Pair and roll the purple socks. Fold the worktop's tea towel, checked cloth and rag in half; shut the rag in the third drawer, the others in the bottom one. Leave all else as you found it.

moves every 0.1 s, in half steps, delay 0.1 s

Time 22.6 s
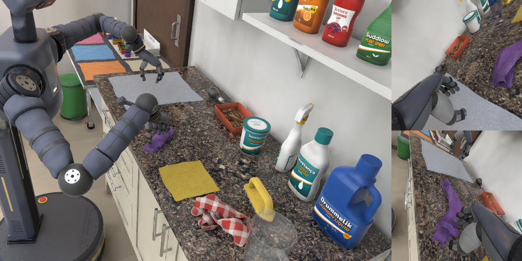C534 R479682498501600501530498595044t515517625i521576625m504577625r488577622l472579609e432668416 L466667588500600500400500503045t515483624i521424625m504423625r487423622l472422609e392629653

R497522514506498499500
R500522508
R501524504
R500526502
R498526500
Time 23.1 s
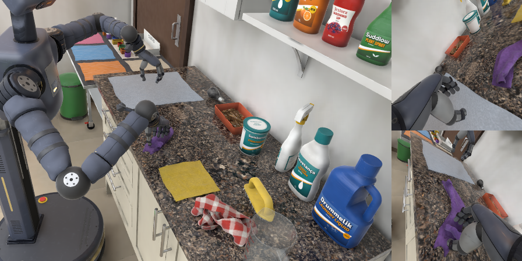C534 R479687501501600505529495596044t515517625i521576625m504577625r488577622l472579609e431671416 L466667588500600500400500503045t515483624i521424625m504423625r487423622l472422609e392629653

R498526500
R500524500
R500516500
hold
hold
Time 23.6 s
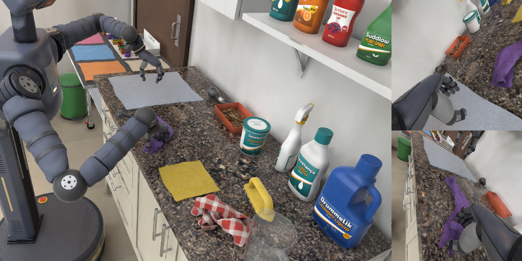C534 R479693501501600505529495596044t515517625i521576625m504577625r488577622l472579609e428673416 L466667588500600500400500503045t515483624i521424625m504423625r487423622l472422609e392629653

R502500500t500505500i500496500m500496500r500495500l500495500
R501500502t500506500i500495500m500495500
R501500504498500500500i500495500r500495500l500494500
R501500504t500505500i500495500m500495500r500494500l500494500
R501500504498500501500t500505500i500495500m500495500r500494500l500495500
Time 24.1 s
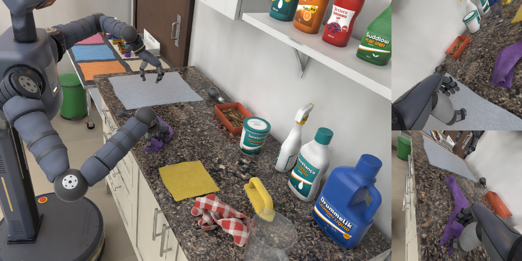C534 R479693501502600504529496596035t515522625i521571625m504572625r488572622l472573609e429673417 L466667588500600500400500503045t515483624i521424625m504423625r487423622l472422609e392629653

R501500504t500505500i500495500r500494500l500495500
R503500505t500505500i500495500m500495500r500494500l500495500
R503500505498500500500t500506499i500495500m500496500r500494500l500495500
R501500504t500506499i500495500m500496500r500494500l500495500
R501500506498500501500t500505500i500495500m500496500r500494500l501495500
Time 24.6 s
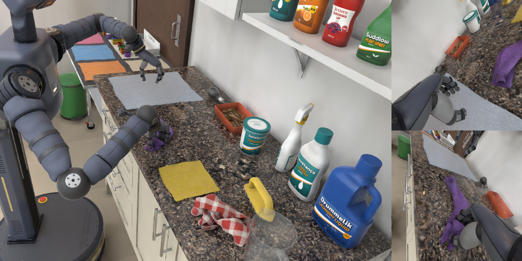C534 R480693503501600502529498596019t515531624i521563626m504564625r488561622l472565609e431673418 L466667588500600500400500503045t515483624i521424625m504423625r487423622l472422609e392629653

R501500504498500501500i500494500m500496500r500494500l501495500
R501500504t500503500i500494500m500496500r500494500l500495500
R501500504498500500500t500505500i500494500m500496500r500494500l500495500
Rt500506500i500494500m500496501r500494499l500495500
R500500502i500494500m500496501r500494499l500495500
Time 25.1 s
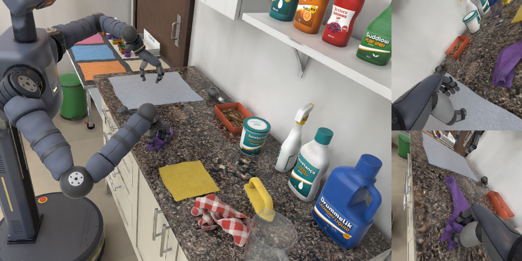C534 R480693504500600500529499596007t515536625i521556626m504558625r488552622l472557609e432673420 L466667588500600500400500503045t515483624i521424625m504423625r487423622l472422609e392629653

Rt500506500i500493499m500495500r500495500l500495500
Rt500507499i500492498m500494499l500495500
Rt500509499m500494499l500495500
Rt500505499i499496499m500494500
Ri499496499m500494500
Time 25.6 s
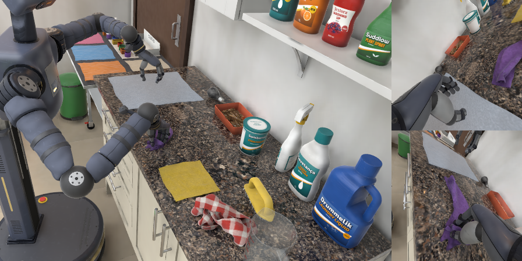C534 R480693504500600501529499596002t515536626i522553627m504553626r488547622l472550609e432673420 L466667588500600500400500503045t515483624i521424625m504423625r487423622l472422609e392629653

Rt500507498m500495499
Rt501521493i499489496m500496497
Rt503534486i498482493m501493495
Rt505543478i497477489m501490493
Rt505542479m501489494
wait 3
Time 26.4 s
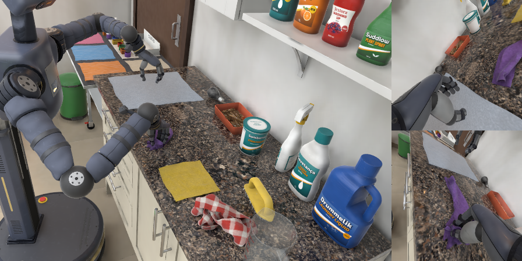C534 R480693504500600501529499596000t515539626i523553626m504552626r488547622l472549609e432673420 L466667588500600500400500503045t515483624i521424625m504423625r487423622l472422609e392629653

hold
R501486502493500503500
R503472507485500505500
R504468511482500506500
R504470511482500506500
R502476511483500504500
